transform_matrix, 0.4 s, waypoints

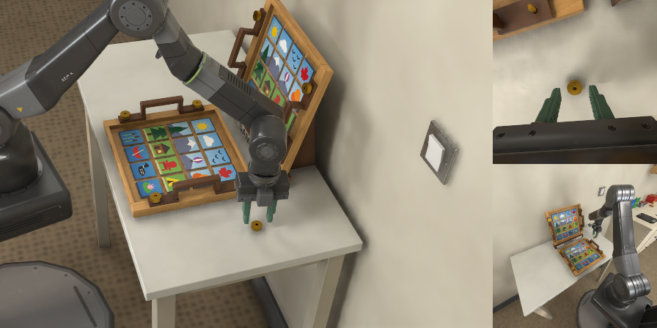R 503 -387 859, 0 0 -100, 93 -38 0, 42. Base. Camera -175 -1270 2019, 43 60 -67, 85 -52 8
matrix: 0.379 0.925 -0.001 0.503 0.925 -0.379 0.001 -0.387 0.001 -0.001 -1.000 0.859; gripper: 0.042
base: 0.000 0.000 0.000

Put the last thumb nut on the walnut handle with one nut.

matrix: 0.381 0.925 0.000 0.502 0.925 -0.381 0.001 -0.388 0.001 -0.001 -1.000 0.835
